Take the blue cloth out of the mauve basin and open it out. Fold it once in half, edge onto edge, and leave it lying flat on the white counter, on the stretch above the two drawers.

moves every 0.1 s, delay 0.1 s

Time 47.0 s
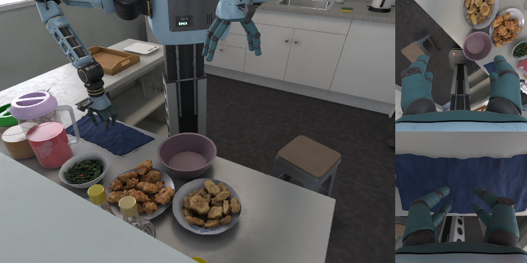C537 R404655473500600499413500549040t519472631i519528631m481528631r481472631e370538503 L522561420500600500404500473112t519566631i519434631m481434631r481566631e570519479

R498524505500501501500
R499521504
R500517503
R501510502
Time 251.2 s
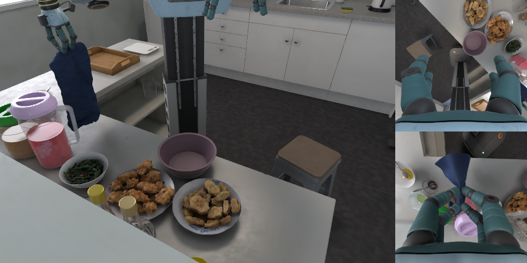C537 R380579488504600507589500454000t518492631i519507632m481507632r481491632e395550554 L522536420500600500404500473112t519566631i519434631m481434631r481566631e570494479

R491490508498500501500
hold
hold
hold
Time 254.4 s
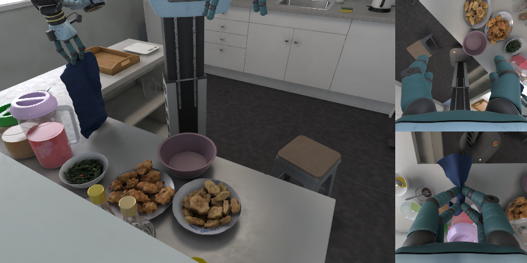C537 R389589483509598517587500451000t518492631i519507632m481507632r481491632e391551548 L522536420500600500404500473112t519566631i519434631m481434631r481566631e570494479

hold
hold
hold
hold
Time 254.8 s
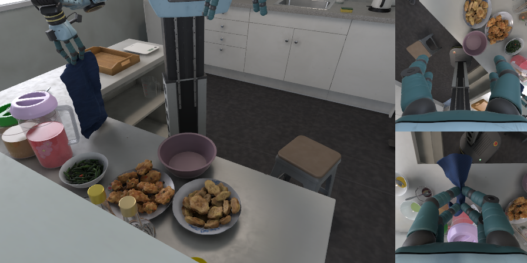C537 R389589483509598517587500451000t518492631i519507632m481507632r481491632e391551548 L522536420500600500404500473112t519566631i519434631m481434631r481566631e570494479

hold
R502499501e498497500
R508501497500501500500
R515503493
R520505491500502500500
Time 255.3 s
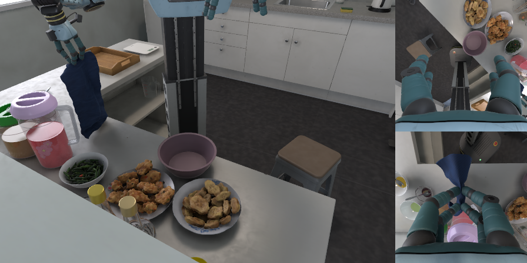C537 R389589483509598517587500451000t518492631i519507632m481507632r481491632e390550548 L522536420500600500404500473112t519566631i519434631m481434631r481566631e570494479

R521505490500502500500
R521505490500502500500
R521505490500502499500
R522505490499503499500
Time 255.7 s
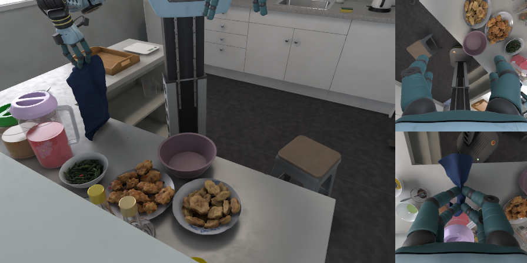C537 R396591479509598517586501449000t518492631i519507632m481507632r481491632e388552545 L522536420500600500404500473112t519566631i519434631m481434631r481566631e570494479

R521505490
R514503494
R507501498
hold
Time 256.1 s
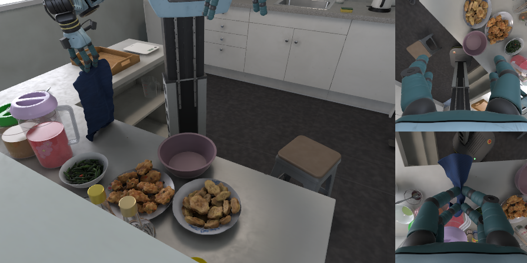C537 R403593475510598516585500447000t518492631i519507632m481507632r481491632e386553540 L522536420500600500404500473112t519566631i519434631m481434631r481566631e570494479

hold
hold
hold
hold
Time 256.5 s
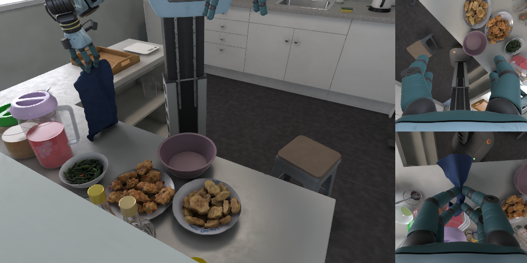C537 R403593475510598516585500447000t518492631i519507632m481507632r481491632e386554540 L522536420500600500404500473112t519566631i519434631m481434631r481566631e570494479

hold
hold
hold
hold
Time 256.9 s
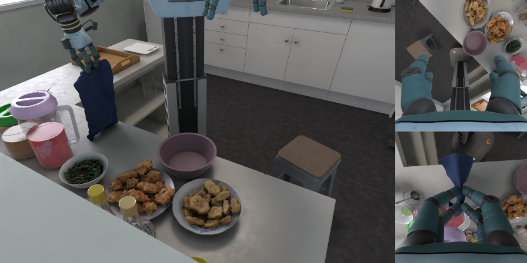C537 R403593475511598516585500447000t518492631i519507632m481507632r481491632e386554540 L522536420500600500404500473112t519566631i519434631m481434631r481566631e570494479

hold
hold
hold
hold
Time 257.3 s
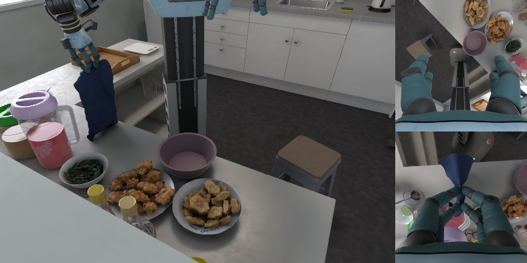C537 R403593475511598516585500447000t518492631i519507632m481507632r481491632e386554540 L522536420500600500404500473112t519566631i519434631m481434631r481566631e570494479

hold
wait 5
R508502497
R515504493
R519505490
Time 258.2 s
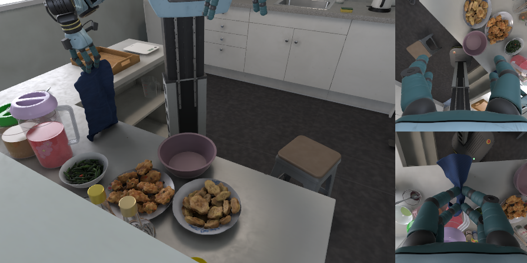C537 R405594474510598516585500447000t518492631i519507632m481507632r481491632e386554540 L522536420500600500404500473112t519566631i519434631m481434631r481566631e570494479

R520505490
R521505490
R521505490
R521505490
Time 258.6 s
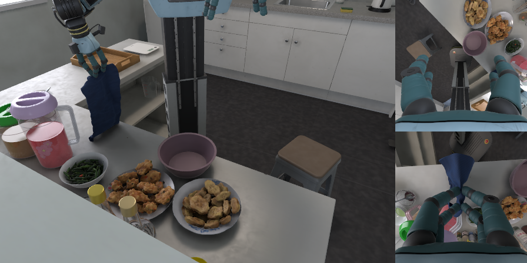C537 R412596470510598516585500447000t518492631i519507632m481507632r481491632e383555534 L522536420500600500404500473112t519566631i519434631m481434631r481566631e570494479

R519505491
R514504495
hold
hold
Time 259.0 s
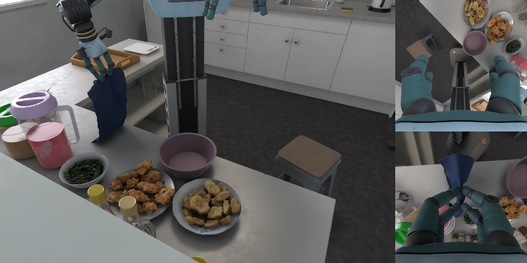C537 R417598467510598516585500447000t518492631i519507632m481507632r481491632e381555527 L522536420500600500404500473112t519566631i519434631m481434631r481566631e570494479

hold
hold
hold
hold
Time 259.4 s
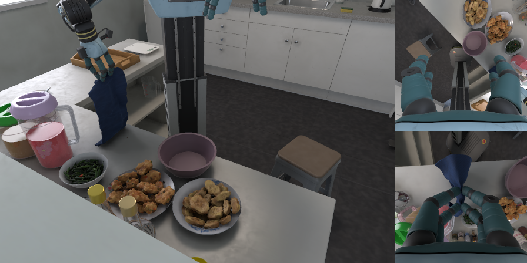C537 R418598467510598516585500447000t518492631i519507632m481507632r481491632e381556527 L522536420500600500404500473112t519566631i519434631m481434631r481566631e570494479

hold
R501499501
hold
hold
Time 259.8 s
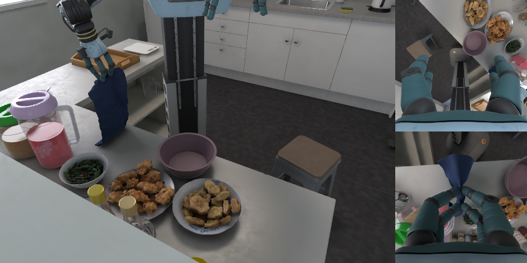C537 R418598467510598516585500447000t518492631i519507632m481507632r481491632e381556527 L522536420500600500404500473112t519566631i519434631m481434631r481566631e570494479

hold
hold
hold
hold
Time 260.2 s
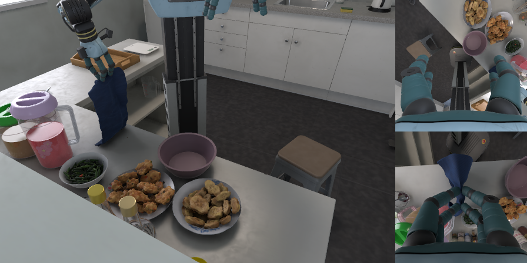C537 R418598467510598516585500447000t518492631i519507632m481507632r481491632e381556527 L522536420500600500404500473112t519566631i519434631m481434631r481566631e570494479

hold
hold
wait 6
R508509496499500501500
R516518492498500502500
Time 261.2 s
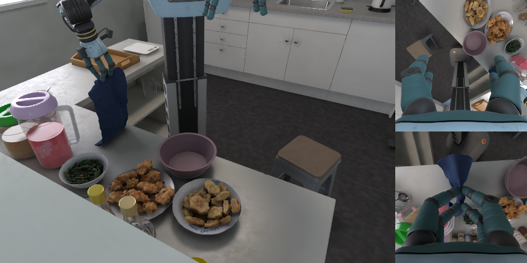C537 R418598467510598516585500447000t518492631i519507632m481507632r481491632e381556527 L522536420500600500404500473112t519566631i519434631m481434631r481566631e570494479

R521524488497499502500
R523525487496499502500
R523526487495499502500
R523526488495499502500
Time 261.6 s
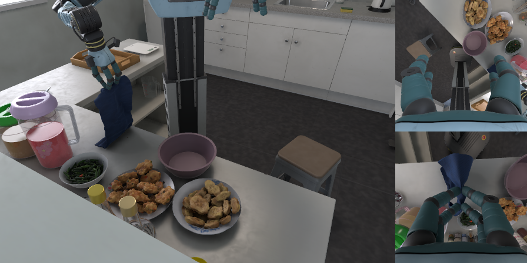C537 R424605463508599514585501448000t518492631i519507632m481507632r481491632e379556520 L522536420500600500404500473112t519566631i519434631m481434631r481566631e570494479

R522526488495499502500
R522526487496499502500
R522527487496499502500
R522526487496499502500
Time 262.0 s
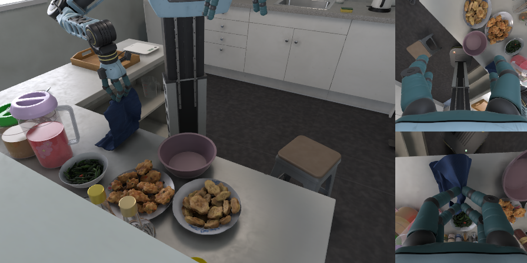C537 R431615458504600509586501449000t518492631i519507632m481507632r481491632e379557511 L522536420500600500404500473112t519566631i519434631m481434631r481566631e570494479

R522526488495499501500
R521524489495499501500
R519523490496499501500
R517521491497499501500
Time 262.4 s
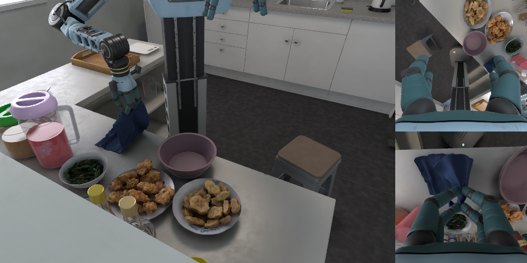C537 R439625453502600504587500450000t518492631i519507632m481507632r481491632e382563503 L522536420500600500404500473112t519566631i519434631m481434631r481566631e570494479

R516521491497499501500
R515519492
R511512495
R506505498499500500500
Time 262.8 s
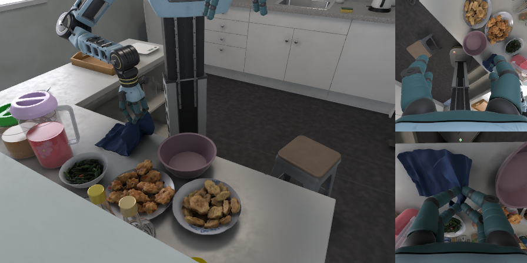C537 R444632449500600501587500451000t518492631i519507632m481507632r481491632e388569500 L522536420500600500404500473112t519566631i519434631m481434631r481566631e570494479

hold
R500500501499500500500
hold
hold
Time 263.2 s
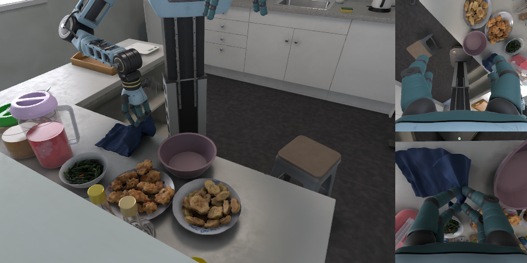C537 R445634448500600500587500451000t518492631i519507632m481507632r481491632e389570500 L522536420500600500404500473112t519566631i519434631m481434631r481566631e570494479

R501499502
hold
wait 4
R489500506500499500500
R479501511500498500500
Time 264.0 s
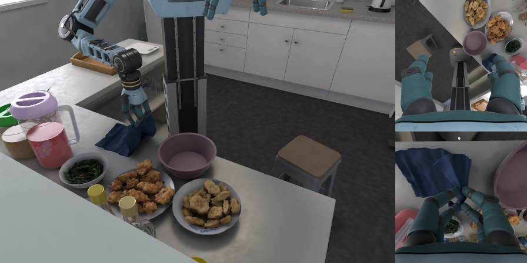C537 R445634449500600500587500451000t518492631i519507632m481507632r481491632e389570500 L522536420500600500404500473112t519566631i519434631m481434631r481566631e570494479

R470502515500497500500
R470503516500496500500
R471504515500496501500
R475505513500497501500
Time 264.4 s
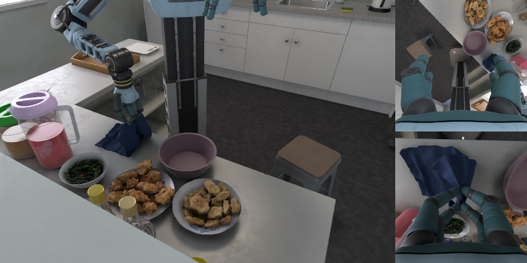C537 R437635453501600500589499454000t518492631i519507632m481507632r481491632e382563504 L522536420500600500404500473112t519566631i519434631m481434631r481566631e570494479

R477507512500497501500e490483511
R478509511
R479510511500498500500
R479510510500498500500
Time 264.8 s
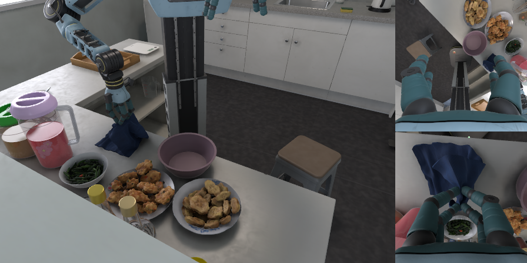C537 R428637457500600500590500457000t518492631i519507632m481507632r481491632e378556508 L522536420500600500404500473112t519566631i519434631m481434631r481566631e570494479

R479510510500498500500
R481509509500498501500
R487506507
hold
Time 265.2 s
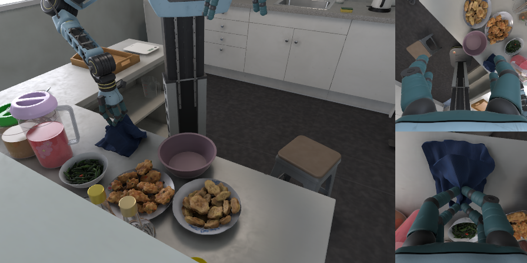C537 R420641460500600500591500460000t518492631i519507632m481507632r481491632e375551511 L522536420500600500404500473112t519566631i519434631m481434631r481566631e570494479

hold
hold
hold
hold
R495500502498498507500
